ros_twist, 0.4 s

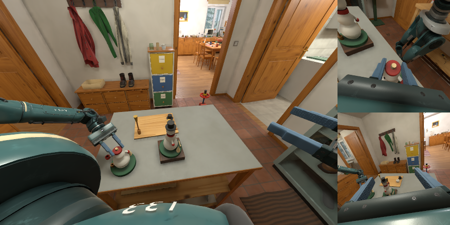R 409 -124 418, 54 84 -7, 84 -55 -2, 110. L 270 389 138, -12 -81 -57, -99 15 0, 41. Base. Camera 106 39 595, 70 35 -62, 45 -89 0

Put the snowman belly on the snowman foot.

right_twist: {linear: {x: 0.000, y: 0.000, z: 0.000}, angular: {x: 0.00, y: 0.00, z: 0.00}}
right_gripper: {position: 0.110}
left_twist: {linear: {x: 0.000, y: -0.001, z: -0.005}, angular: {x: 0.00, y: 0.00, z: 0.00}}
left_gripper: {position: 0.031}
cmd_vel: {linear: {x: 0.000, y: 0.000}, angular: {z: 0.000}}
